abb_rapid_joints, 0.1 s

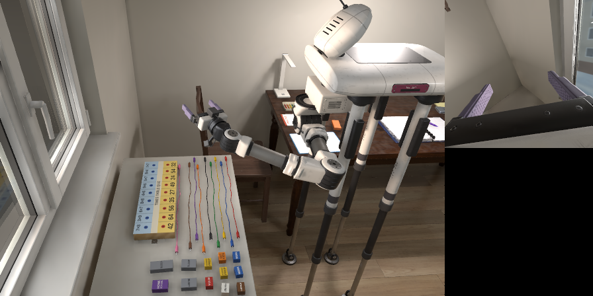R joints -91 89 76 113 -5 38 -91, 713 70 1282, 48 -86 19, 86 50 11, 110. Torso joints 675. Base. Camera 735 1275 1907, -8 -82 -56, -100 8 2
MoveAbsJ [-90.8,88.9,76.3,112.5,-5.1,38.1,-91.1], vmax, fine, tool0;
g_MoveTo 110.0;
Set_torso [675.1];
Set_base [0.0,0.0,0.0];

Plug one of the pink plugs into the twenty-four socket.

MoveAbsJ [-94.4,94.3,80.2,116.8,-10.3,31.7,-109.3], vmax, fine, tool0;
